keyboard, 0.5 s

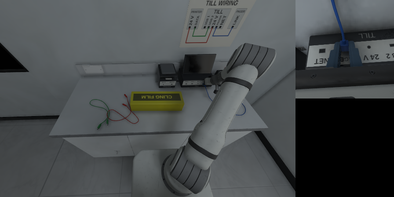R 475 622 673, -2 82 57, -100 0 -4, 15. Base. Head -1 50. Camera 1467, 0 77 64, 100 0 0

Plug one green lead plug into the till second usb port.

> r4 s1 z15
